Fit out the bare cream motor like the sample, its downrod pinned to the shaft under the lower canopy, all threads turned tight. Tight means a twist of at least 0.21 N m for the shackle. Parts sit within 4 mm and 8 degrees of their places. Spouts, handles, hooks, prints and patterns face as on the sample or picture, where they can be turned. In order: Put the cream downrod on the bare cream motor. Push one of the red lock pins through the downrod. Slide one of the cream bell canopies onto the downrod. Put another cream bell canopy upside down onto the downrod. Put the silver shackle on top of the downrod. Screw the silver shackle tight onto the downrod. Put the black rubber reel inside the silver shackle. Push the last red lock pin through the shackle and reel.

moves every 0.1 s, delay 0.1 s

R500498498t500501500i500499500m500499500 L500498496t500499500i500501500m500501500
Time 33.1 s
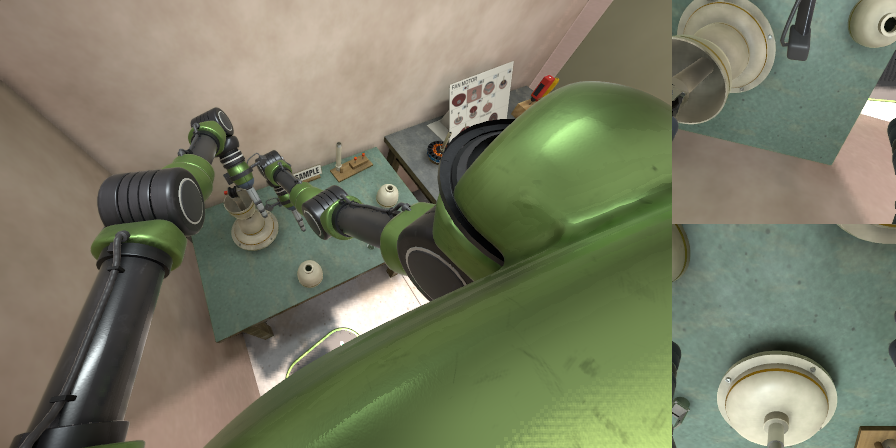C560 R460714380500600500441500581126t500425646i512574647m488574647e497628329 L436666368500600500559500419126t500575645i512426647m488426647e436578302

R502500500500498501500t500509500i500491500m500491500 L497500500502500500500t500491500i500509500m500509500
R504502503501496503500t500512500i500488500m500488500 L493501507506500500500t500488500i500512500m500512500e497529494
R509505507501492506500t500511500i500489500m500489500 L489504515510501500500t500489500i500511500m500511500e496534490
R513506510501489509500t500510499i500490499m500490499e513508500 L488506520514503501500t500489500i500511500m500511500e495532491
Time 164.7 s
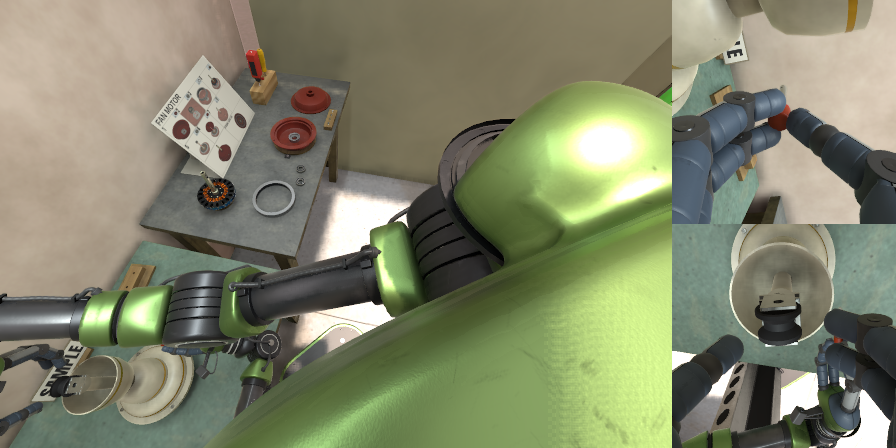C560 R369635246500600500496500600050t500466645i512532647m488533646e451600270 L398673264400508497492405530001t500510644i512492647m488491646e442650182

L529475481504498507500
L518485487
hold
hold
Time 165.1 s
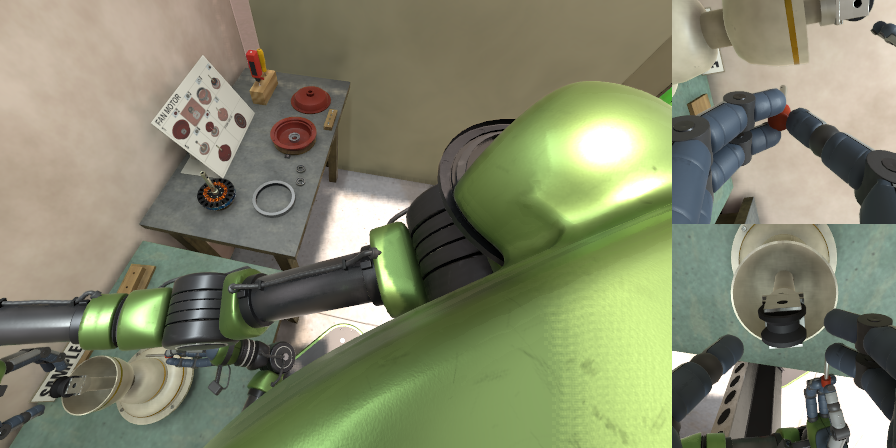C560 R369635245500600500496500600050t500466645i512532647m488533646e452600270 L406665258400501497498403526001t500510644i512492647m488491646e437649181

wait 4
R502499500
hold
hold
R503506500
R503513500
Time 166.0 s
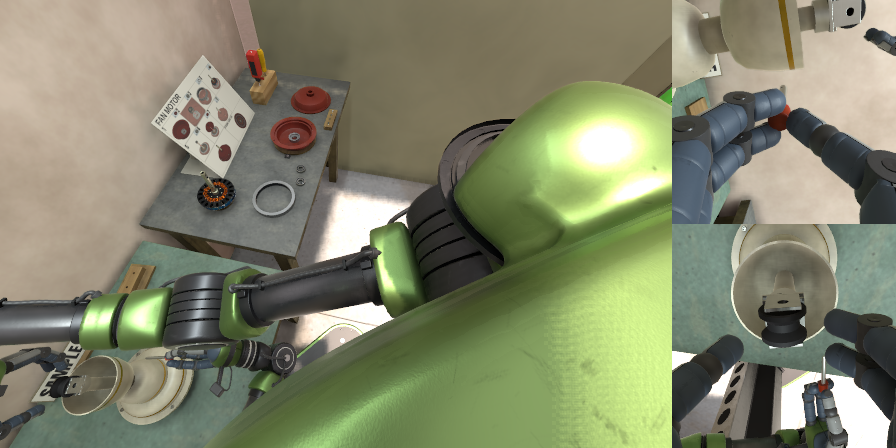C560 R369635245500600500496500600050t500466645i512532647m488533646e452601270 L407665258400500496498403526001t500510644i512492647m488491646e437649181

R503520500
R503524500
R502525500
R502525500t500504500i500495500m500496500
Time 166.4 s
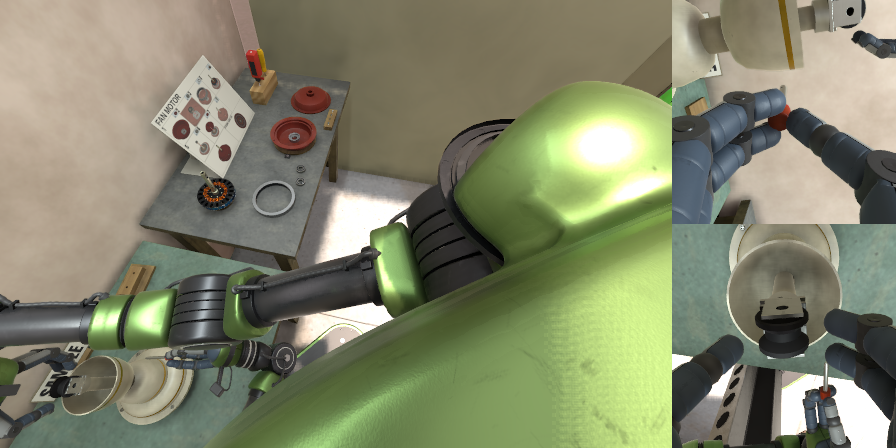C560 R369640245500600500496500600050t500466645i512532647m488533646e453603270 L407665258400500496498403526001t500510644i512492647m488491646e437649181

R502521500t500505500i500494500m500495500
R502516500t500505500
R502510500t500505500i500494500m500495500
Rt500505500i500494500m500495500
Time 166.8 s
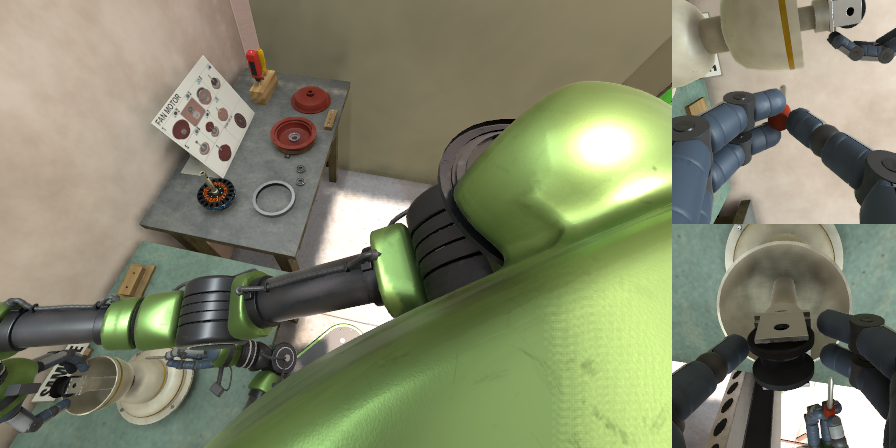C560 R369648245500600500496500600040t500471645i512527647m488529646e454605270 L407665258400500496498403526001t500510644i512492647m488491646e437649181

Rt500505500i500494500m500495500
Rt500505500i500494500m500495500
Rt500499500i500499499m500495500
Rt500499500m500495500
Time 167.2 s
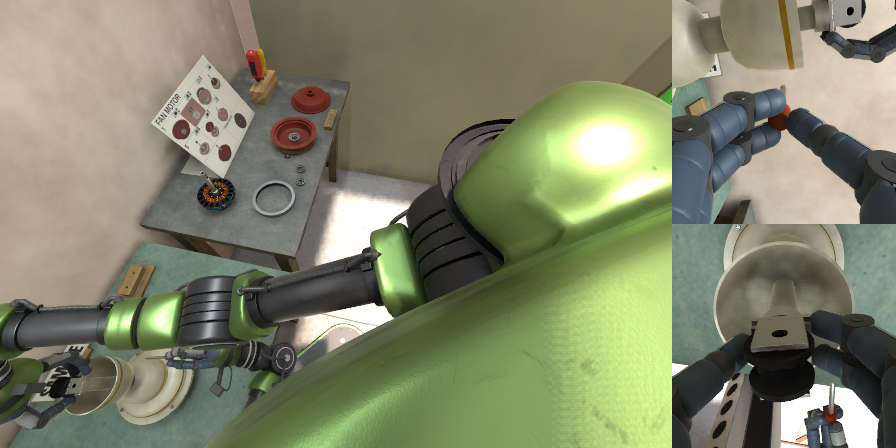C560 R369648245500600500496500600031t500475646i512523647m488524646e454605270 L407665258400500496498403526001t500510644i512492647m488491646e437649181

Rt500508498i500493498m500496499
Rt500521492i500485495m500489496
Rt500531486i500477492m500480492
Rt500532485i500474490m500477491
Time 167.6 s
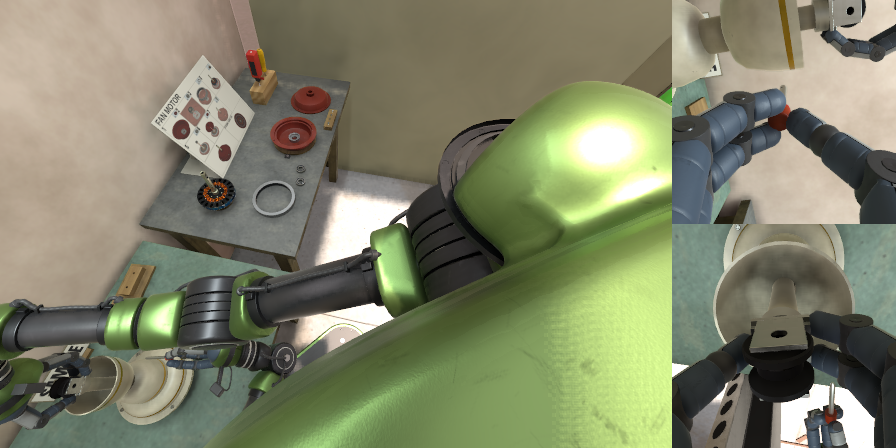C560 R369649245500600500496500600028t500476645i512522646m488522646e454605270 L407665258400500496498403526001t500510644i512492647m488491646e437649181

Rt500530486m500476490 L502498500
L500492498
L498485495
L495475490
L493467485500500499500
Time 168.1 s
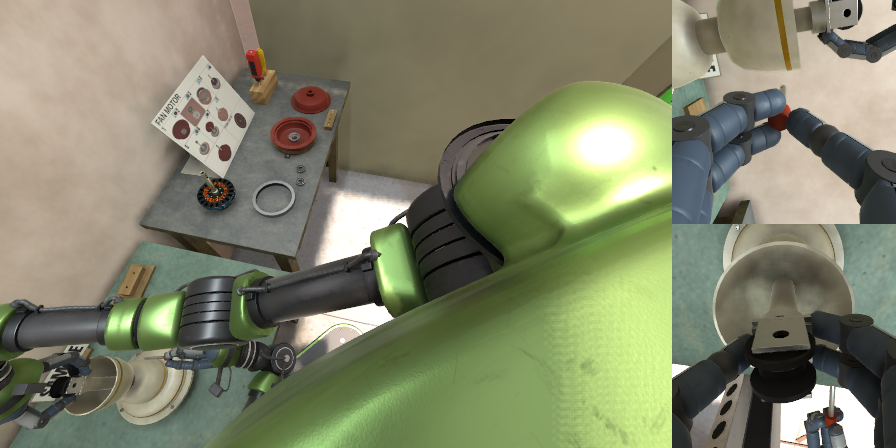C560 R369649245500600500496500600027t500477644i512522646m488522646e454605270 L406663257400501496498403526001t500510644i512492647m488491646e436648178

L489461479
L484459474500499498500
L478463474
L473469477500499499500
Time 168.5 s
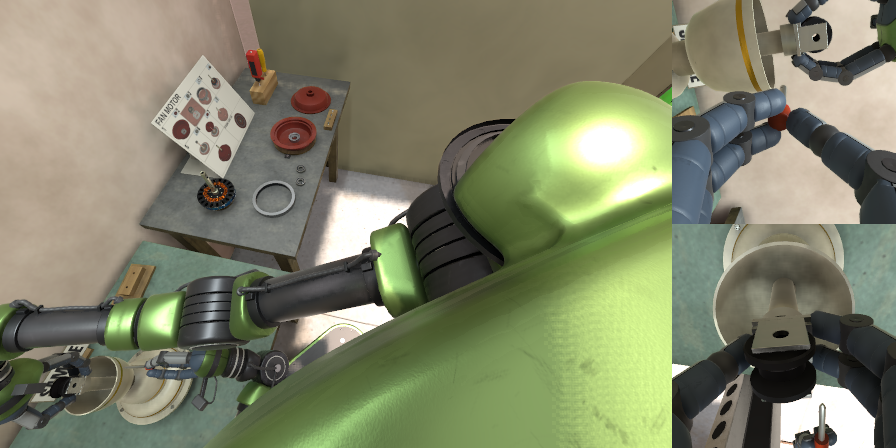C560 R369649245500600500496500600027t500477644i512522646m488522646e454605270 L402652251400503495496403526001t500510644i512492647m488491646e435644168

L472479484
L474488490500500500500
L482494495
hold
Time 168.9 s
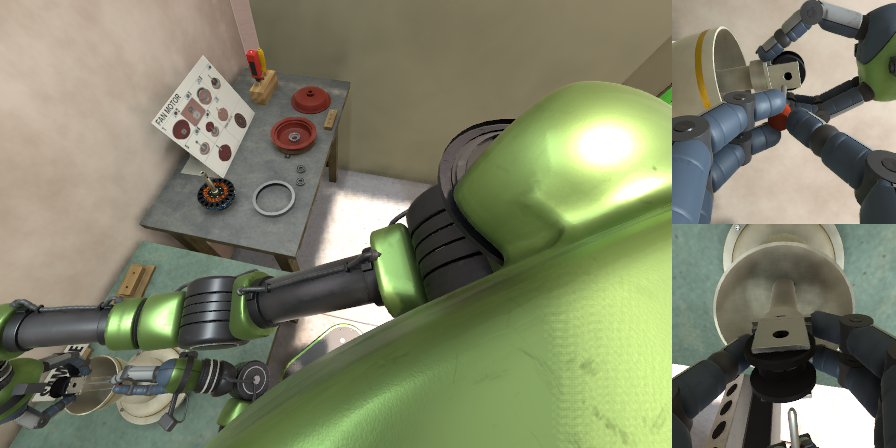C560 R369649246500600500496500600027t500477644i512522646m488522646e454605270 L393645247400504495495403526001t500510644i512492647m488491646e445640161

hold
hold
hold
hold
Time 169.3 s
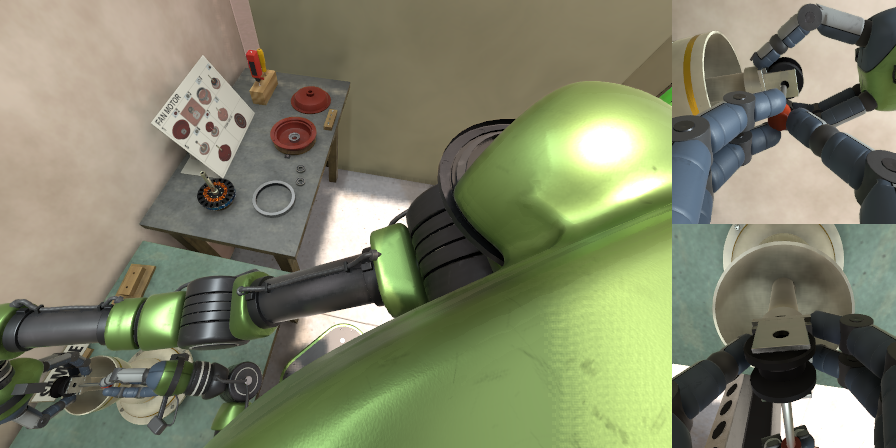C560 R369649246500600500496500600027t500477644i512522646m488522646e454605270 L391645246400503495495403526001t500510644i512492647m488491646e447640161

hold
hold
L502500501
hold
hold
L502499501
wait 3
L499499499
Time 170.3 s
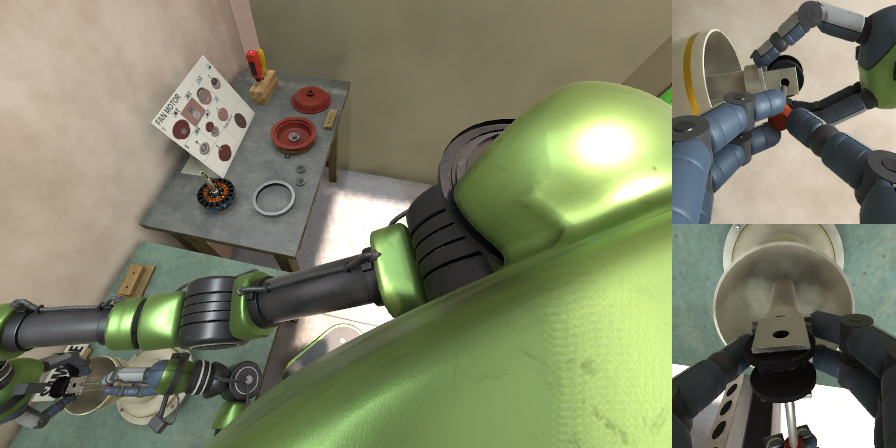C560 R369649245500600500496500600027t500477644i512522646m488522646e454605270 L392645247400503495495403526001t500510644i512492647m488491646e446640161

L496498498
L493498498
L491499498
L488499499
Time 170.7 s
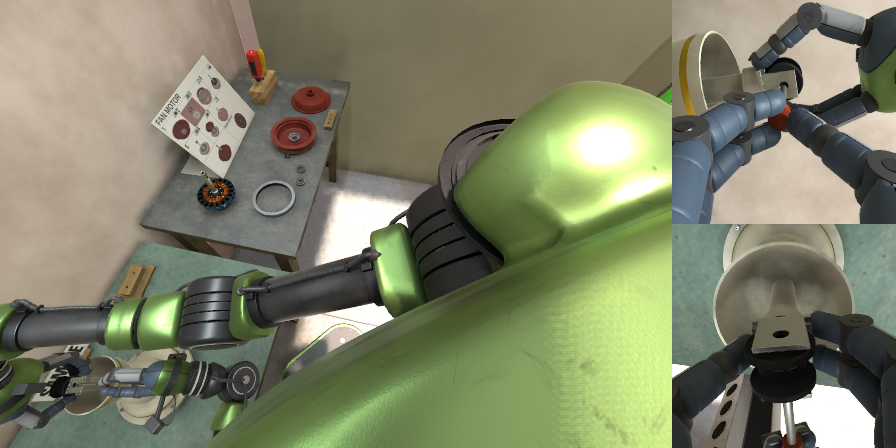C560 R369649246500600500496500600027t500477644i512522646m488522646e454605270 L389645246400503495495403526001t500510644i512492647m488491646e450640161

Rt500529487 L484500499
L481499499
L479499498
L479499498
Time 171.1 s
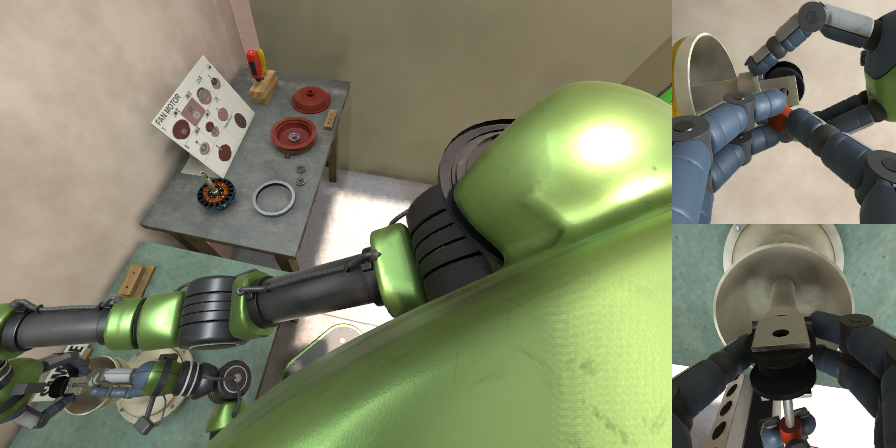C560 R369649246500600500496500600027t500477644i512522646m488522646e454605270 L385645246400503495495403526001t500510644i512492647m488491646e455640162

L479499498
L481500498
L483500498
L489500499
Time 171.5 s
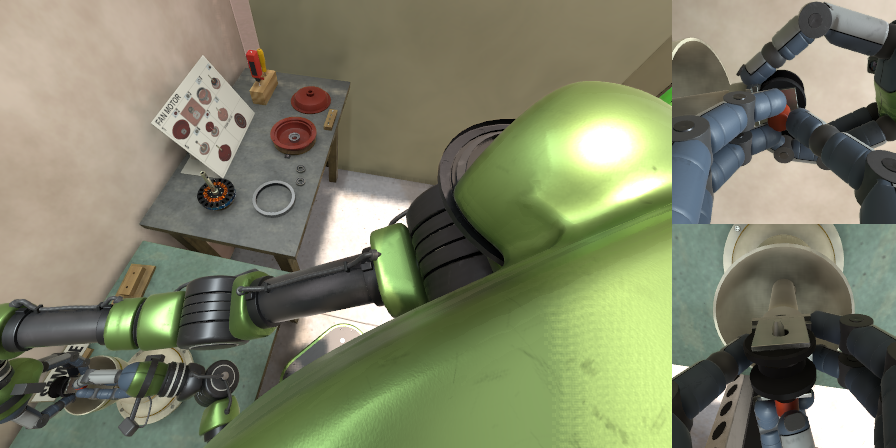C560 R369649246500600500496500600027t500477644i512522646m488522646e454605270 L378645246400503495495403526001t500510644i512492647m488491646e466641166

hold
hold
R503499499500500500500 L498499500
Rm500475489
hold
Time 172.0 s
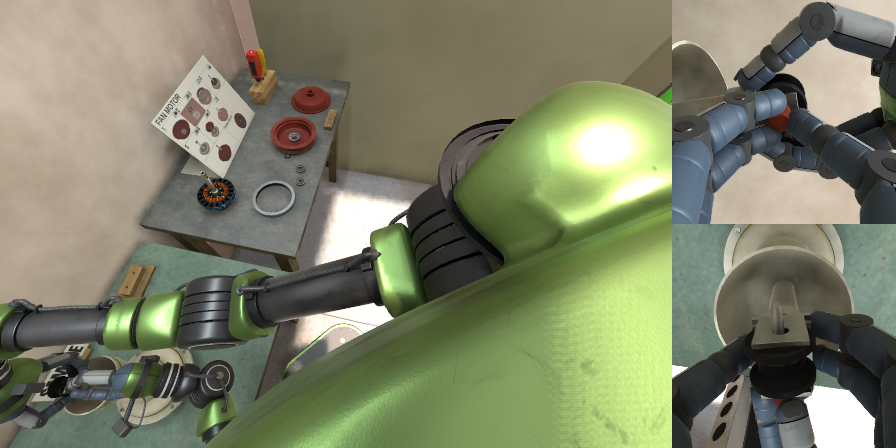C560 R369649245500600500496500600027t500477644i512522646m488522646e454605270 L376645246400503495495404526001t500510644i512493646m488492646e467641167

Lt500490496i500509496
L500500500t500495497i500504497m500503498
L501500500t500505500i500493499m500494500
Lt500512501i500486500m500487501
L502499501t500513502i500486501m500486501
L503499501i500488501m500487501
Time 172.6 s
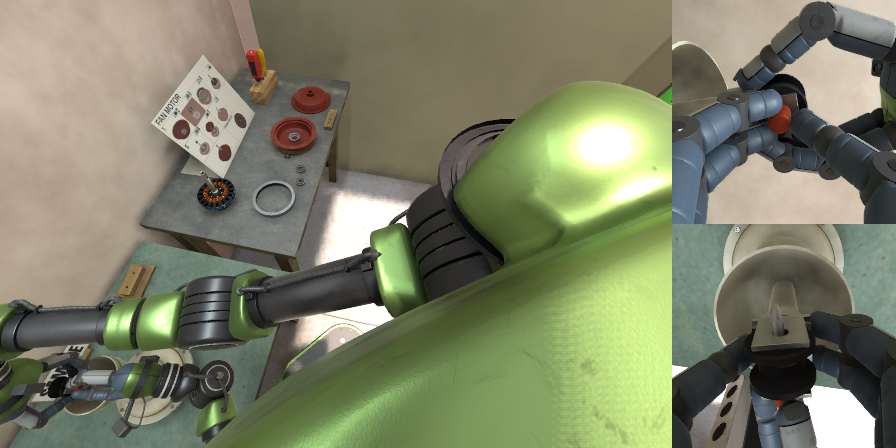C560 R369649245500600500496500600027t500477644i512522646m488522646e454605270 L376645246400504495495403526010t500514644i512488645m488488645e468641167

Li500491501m500488501
L505499500t500501500i500493501m500491501
L508499500
L513499500i500500501m500498501
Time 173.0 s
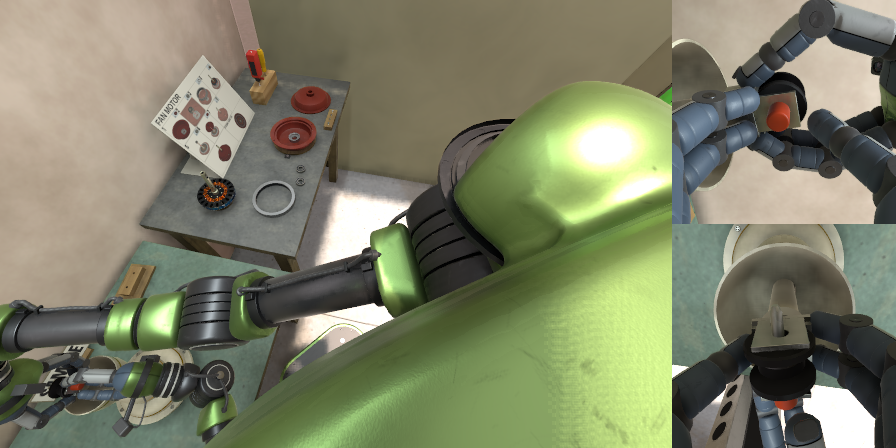C560 R369649245500600500496500600027t500477644i512522646m488522646e454605270 L377645246400504495495403526032t500523646i512475647m488474646e466641166

L516499500i500503500m500503500
L514499500m500505500
hold
L505499500i500502500m500503500
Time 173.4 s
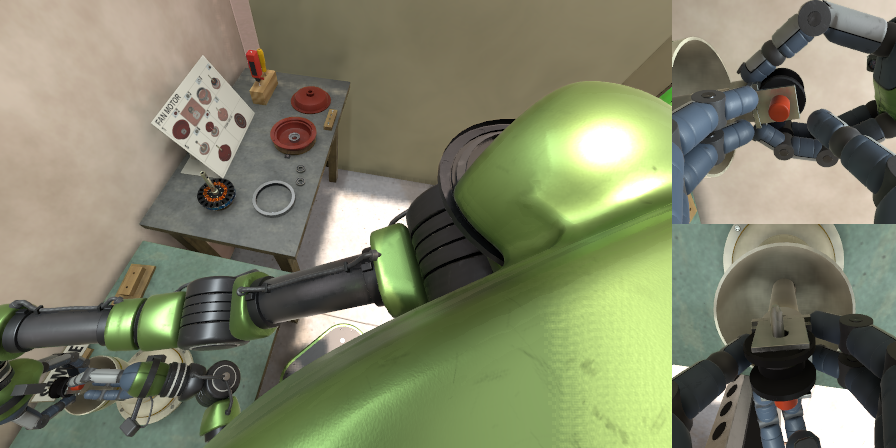C560 R369649245500600500496500600027t500477644i512522646m488522646e454605270 L381645246400503495495403526030t500523646i512477647m488476647e462641164

Li500501500
hold
hold
R502498500t500515495i500486496m500487495 L510495500
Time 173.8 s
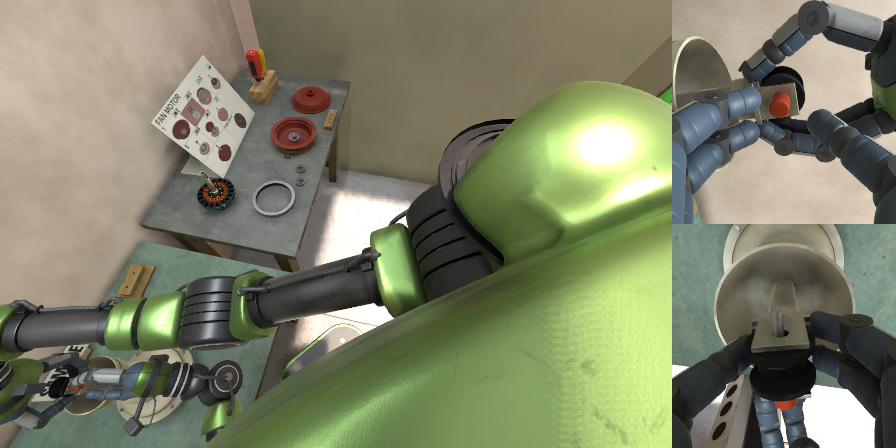C560 R369649245500600500496500600027t500477644i512522646m488522646e454605270 L381645246400503495495403526029t500523646i512478647m488478647e462641164

Rt500499500i500499500m500499500 L519490501
Rt500499500i500501500m500501500 L531483502
Rt500498500i500503500m500503500 L539478502
R501498500t500498500i500504500m500504500 L540477502
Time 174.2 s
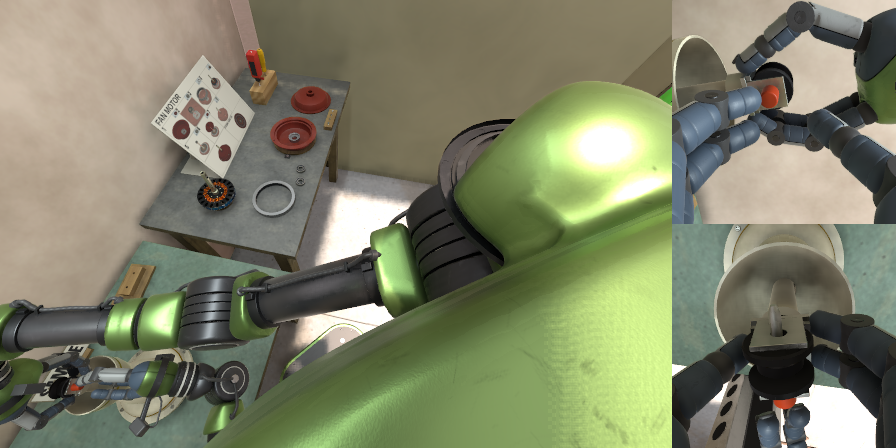C560 R369648245500600500496500600032t500474645i512523647m488523646e454605270 L387642246400503495495403526029t500523646i512478647m488478647e456640161

R501495500t500492500i500509500m500509500 L535480501
R502489500 L524486501
R502481500 L514492500
R502472500
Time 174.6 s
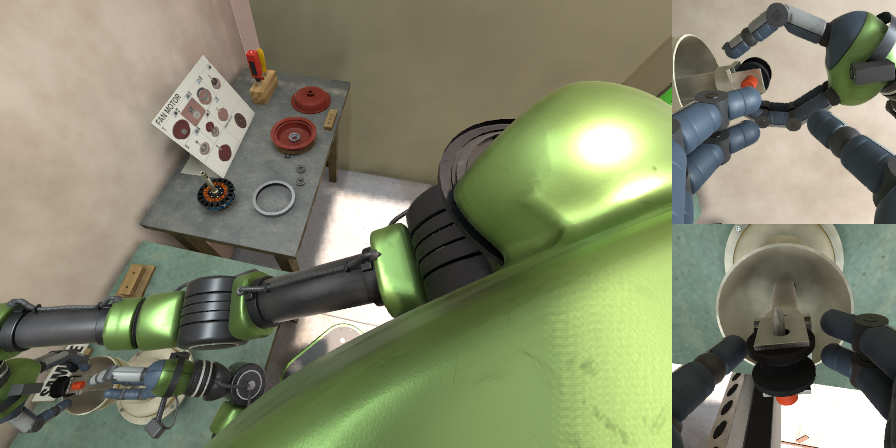C560 R369647245500600500496500600046t500468645i512531647m488531646e454605270 L396636247400504495495403526029t500523646i512478647m488478647e440640161

R502465500 L504498500
R502459500
R502455500
R502452500
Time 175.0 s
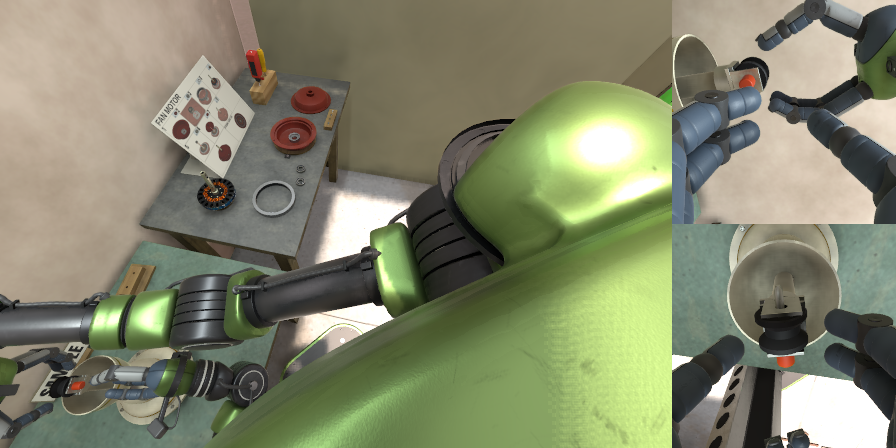C560 R369635246500600500496500600049t500466645i512533647m488533646e452602270 L397636247400504495495403526029t500523646i512478647m488478647e438640161

R501450500
R502454500
R502461500
R502474500
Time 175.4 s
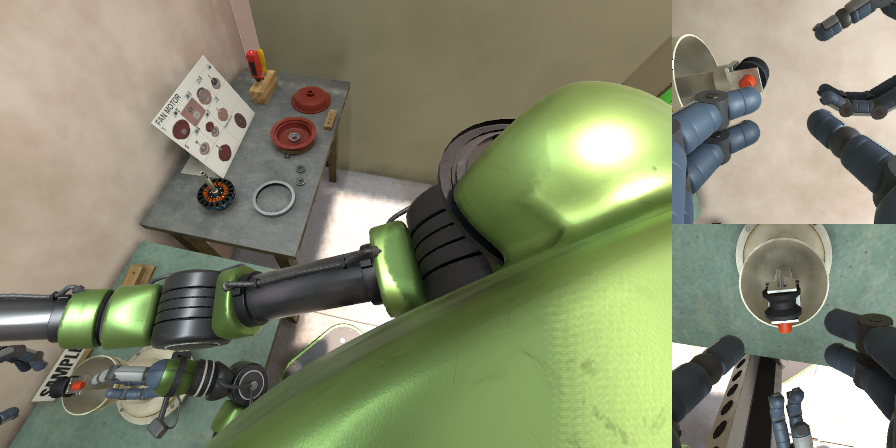C560 R369621246500600500496500600049t500466645i512533647m488533646e450596270 L397636247400503495495403526029t500523646i512478647m488478647e438640161

hold
Rt500499501
hold
hold
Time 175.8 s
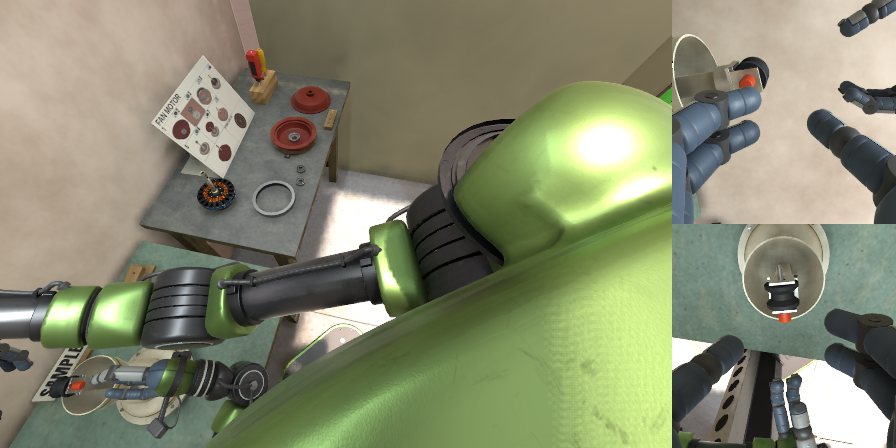C560 R369618246500600500496500600050t500466646i512533647m488533646e449594270 L397636247400503495495403526029t500523646i512478647m488478647e438640161

hold
hold
hold
hold
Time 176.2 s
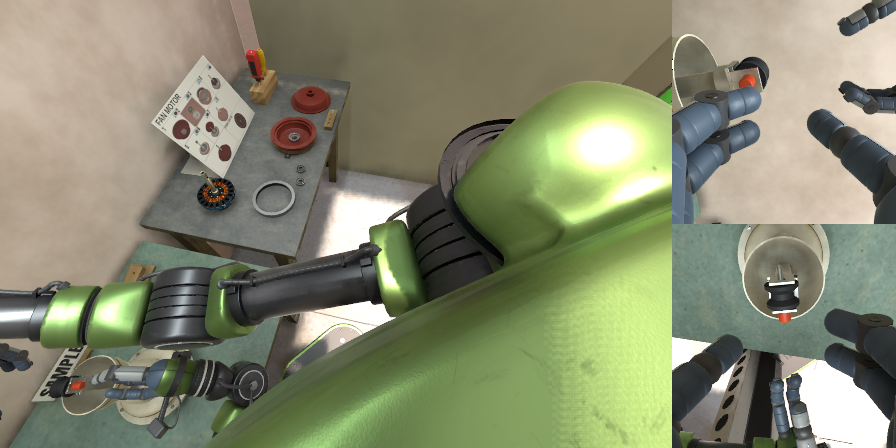C560 R369618246500600500496500600050t500465646i512533647m488533646e449594270 L397636247400503495495403526029t500523646i512478647m488478647e438640161

hold
hold
hold
hold
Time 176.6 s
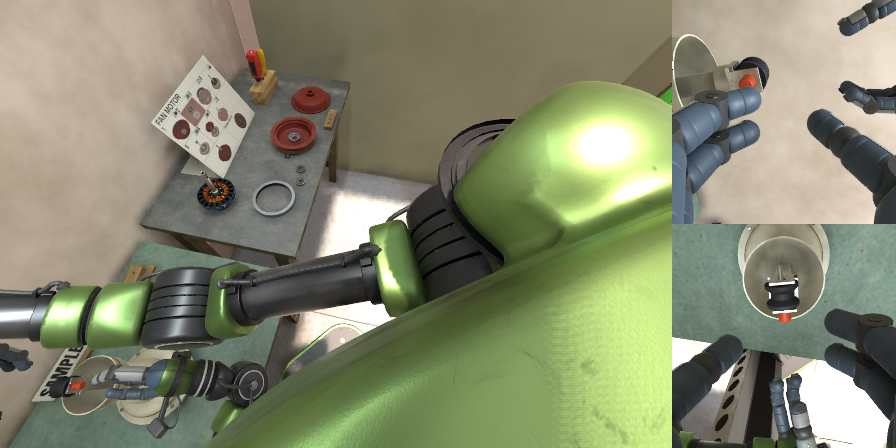C560 R369618246500600500496500600050t500465646i512533647m488533646e449594270 L397636247400503495495403526029t500523646i512478647m488478647e438640161

done
